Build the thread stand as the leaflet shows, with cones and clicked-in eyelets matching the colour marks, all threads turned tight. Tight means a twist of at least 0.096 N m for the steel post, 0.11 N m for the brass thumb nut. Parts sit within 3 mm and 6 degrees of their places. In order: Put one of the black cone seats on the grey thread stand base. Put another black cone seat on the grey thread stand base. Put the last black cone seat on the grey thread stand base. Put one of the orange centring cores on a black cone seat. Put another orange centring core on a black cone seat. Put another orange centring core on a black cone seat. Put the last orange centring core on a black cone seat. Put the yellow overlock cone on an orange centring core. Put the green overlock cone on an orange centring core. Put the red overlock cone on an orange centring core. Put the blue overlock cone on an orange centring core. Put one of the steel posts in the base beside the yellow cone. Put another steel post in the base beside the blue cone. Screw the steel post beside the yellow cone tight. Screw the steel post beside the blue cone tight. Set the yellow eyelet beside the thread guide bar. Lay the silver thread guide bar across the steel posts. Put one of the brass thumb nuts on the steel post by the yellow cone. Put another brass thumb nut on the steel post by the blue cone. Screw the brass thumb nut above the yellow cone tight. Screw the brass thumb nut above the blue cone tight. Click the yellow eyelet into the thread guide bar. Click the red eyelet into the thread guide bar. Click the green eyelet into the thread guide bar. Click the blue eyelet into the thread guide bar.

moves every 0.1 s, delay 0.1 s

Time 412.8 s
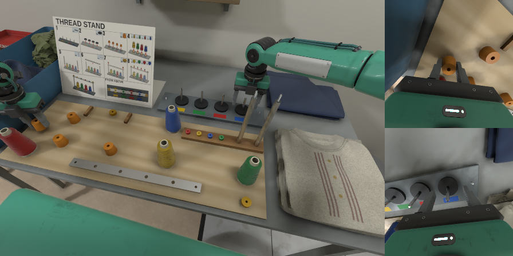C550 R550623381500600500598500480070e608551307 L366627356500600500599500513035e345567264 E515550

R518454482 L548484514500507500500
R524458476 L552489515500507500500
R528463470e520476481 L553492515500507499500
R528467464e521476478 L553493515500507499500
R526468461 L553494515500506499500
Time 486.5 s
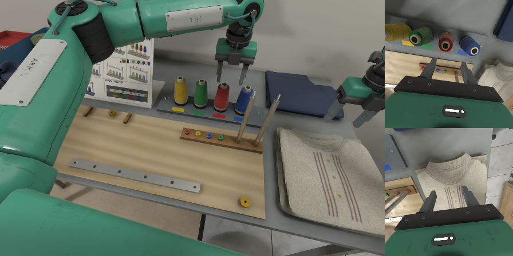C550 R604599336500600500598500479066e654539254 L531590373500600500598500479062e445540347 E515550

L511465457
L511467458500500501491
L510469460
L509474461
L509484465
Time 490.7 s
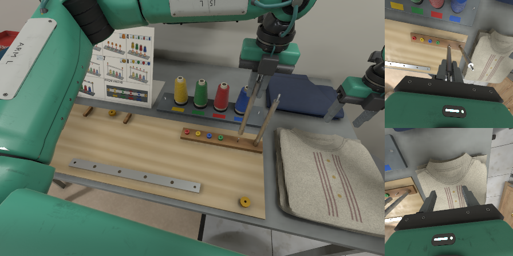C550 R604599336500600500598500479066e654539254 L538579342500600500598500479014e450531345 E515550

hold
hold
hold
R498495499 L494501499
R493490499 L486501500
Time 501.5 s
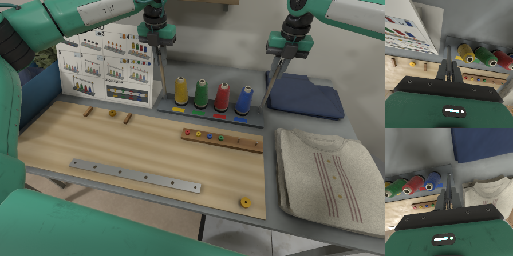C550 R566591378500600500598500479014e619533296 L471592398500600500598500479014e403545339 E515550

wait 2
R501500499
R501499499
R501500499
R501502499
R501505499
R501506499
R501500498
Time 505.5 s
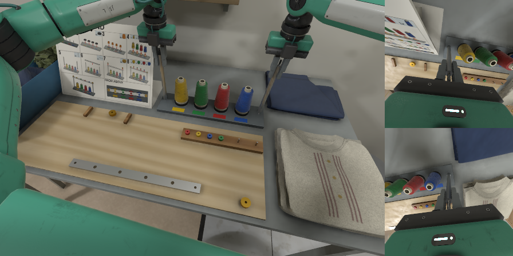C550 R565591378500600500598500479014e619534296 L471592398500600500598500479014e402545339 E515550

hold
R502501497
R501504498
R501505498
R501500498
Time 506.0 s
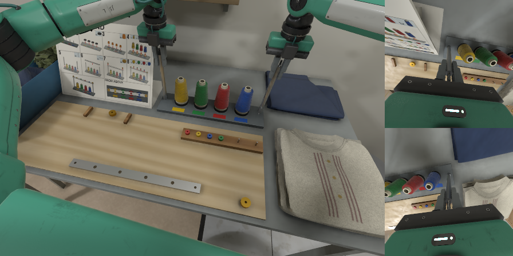C550 R565591378500600500598500479014e619534296 L471592399500600500598500479014e403545339 E515550

hold
hold
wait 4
R501499499
R500499500
R500501500
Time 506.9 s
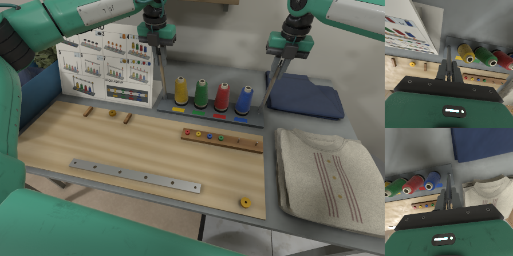C550 R566590378500600500598500479014e619534296 L471592398500600500598500479014e402545339 E515550

R500504498
R501506498
R501500498
hold
hold
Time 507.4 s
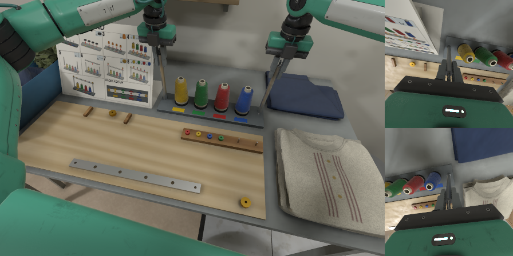C550 R565590378500600500598500479014e619534296 L471592398500600500598500479014e402545339 E515550

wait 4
R502499498
R503499498
R502501498
R501504498
R501505498
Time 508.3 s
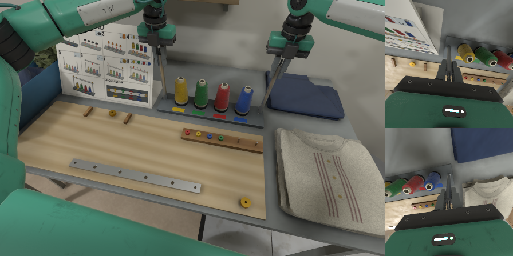C550 R566591378500600500598500479014e619534296 L471592398500600500598500479014e402545339 E515550

R501500498
hold
hold
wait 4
R501499500
R502499501
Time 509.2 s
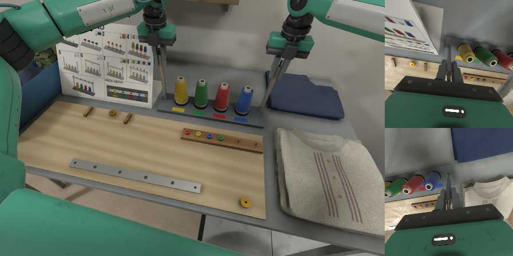C550 R566590378500600500598500479014e619534296 L471592398500600500598500479014e402545339 E515550

R501501500
R501504499
R501505499
R501500498
hold
hold
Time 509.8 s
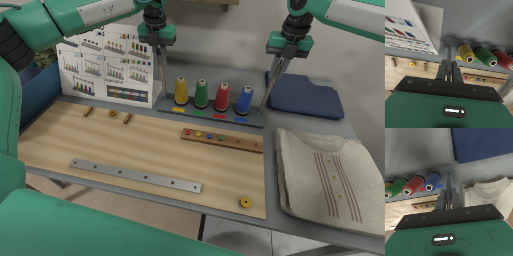C550 R566591379500600500598500479014e619535297 L471592398500600500598500479014e402545339 E515550

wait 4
R500499499
R499499499
R499501499
R500504499
R501505498
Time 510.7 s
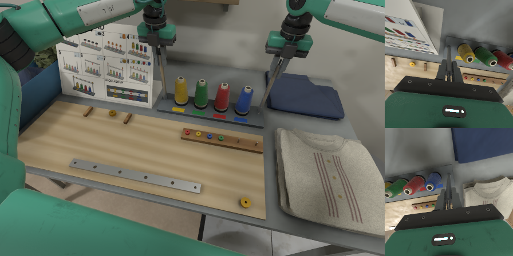C550 R565591379500600500598500479014e618535297 L471592398500600500598500479014e402545339 E515550

R501500498
hold
hold
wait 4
R501499497
R500499495
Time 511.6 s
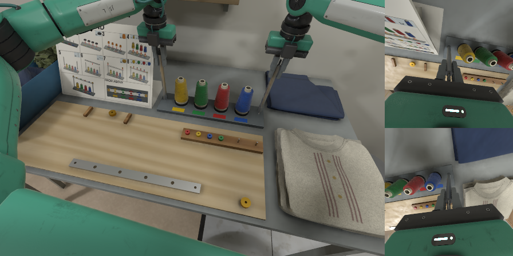C550 R565591379500600500598500479014e619535297 L471592398500600500598500479014e402545339 E515550

R500501496
R501504498
R501505498
R501500498
hold
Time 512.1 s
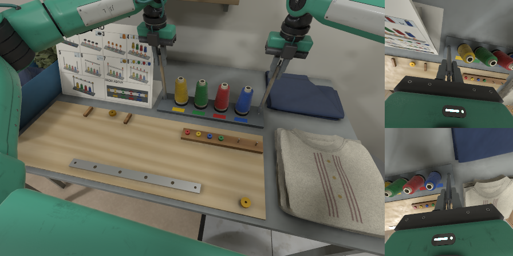C550 R565591378500600500598500479014e619535297 L471592399500600500598500479014e403545339 E515550

hold
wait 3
R502500499
R504499499
R505500498
R504502498
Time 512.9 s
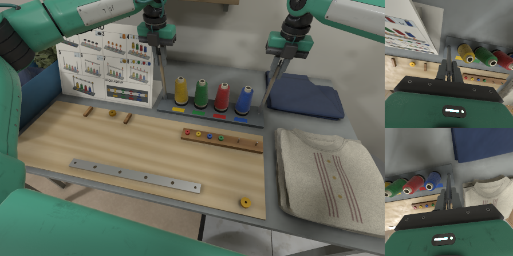C550 R566590378500600500598500479014e620535296 L471592398500600500598500479014e402545339 E515550

R502504499
R501506499
R501500498
R501500498
hold
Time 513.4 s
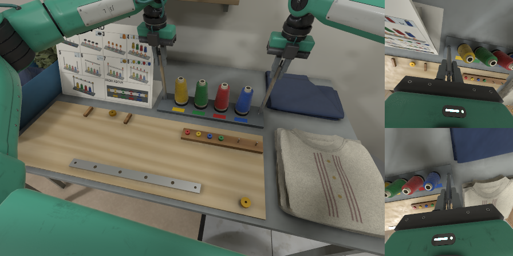C550 R566591378500600500598500479014e620535296 L471592398500600500598500479014e402545339 E515550

hold
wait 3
R499499499
R497499500
R497501500
R499504499
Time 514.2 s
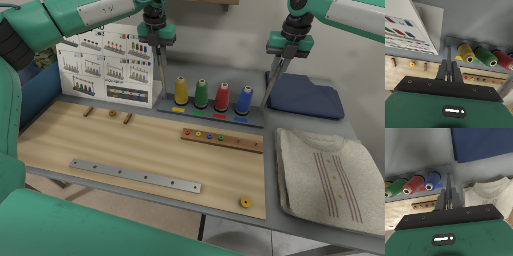C550 R565590378500600500598500479014e619535297 L471592398500600500598500479014e402545339 E515550

R500505498
R501500498
hold
hold
hold
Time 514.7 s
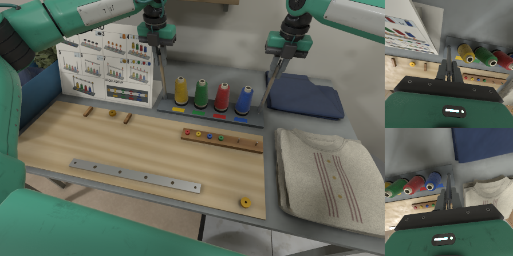C550 R565591379500600500598500479014e619535297 L471592398500600500598500479014e402545339 E515550

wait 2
R501498498
R502496498
R503494498
R502495498
hold
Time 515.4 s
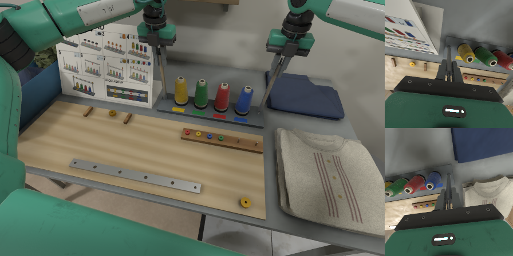C550 R565589378500600500598500479014e619535297 L471592398500600500598500479014e402545339 E515550

R501500498
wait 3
R501501497
R501502496
R501504496
R501505497
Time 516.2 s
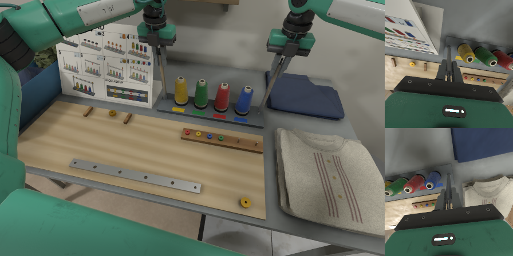C550 R565589378500600500598500479014e620535296 L471592398500600500598500479014e402545339 E515550

R501505498
R501505498
R501505498
R501505499
R501505499
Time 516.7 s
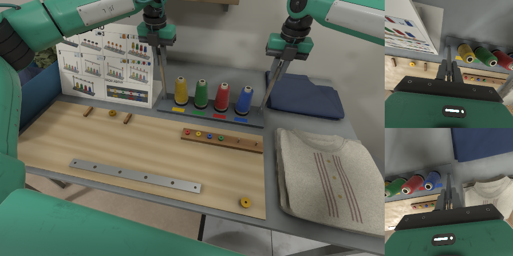C550 R565592377500600500598500479014e620536296 L471592398500600500598500479014e402545339 E515550

R501505498
R501500498
hold
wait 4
L500500498500500500510
L499500499500496500509
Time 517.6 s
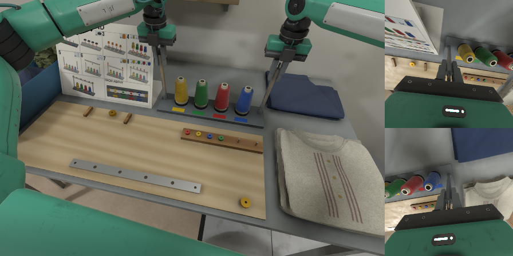C550 R565593378500600500598500479014e620537297 L471592398500600500598500479014e402545338 E515550

L500500499500475500500
L501500499500454500500
L501500498500444500500
L501499498501442500500
L501499499500442501500e495498497
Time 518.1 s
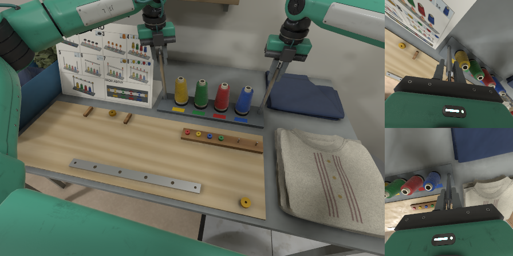C550 R565593378500600500598500479014e620537297 L470592398500600500588500547023e402545338 E515550

L501500499500442500500
L501500498500442500500
L501500498500442500500
L501500499500442500500e495498497
L501500499501442500500
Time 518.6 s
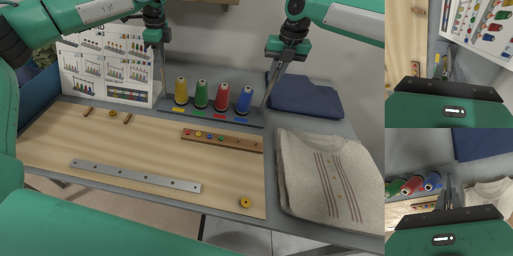C550 R565593378500600500598500479014e620537297 L470592398500600500497500600023e402542338 E515550

L501499498501442500500
L501500498500442500500
L501500498500442500500
L501500498500442500500
L501500499500442500500e496498498
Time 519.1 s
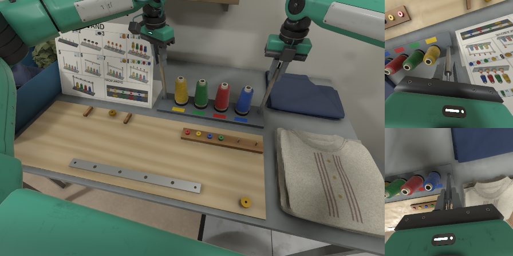C550 R565592378500600500598500479014e620537297 L470591398500600500409500542023e402541338 E515550

L501500499500442500500
L501500498500442501500
L501500498500442501500
L501500499500442500500
L501500499500442500500e495498497
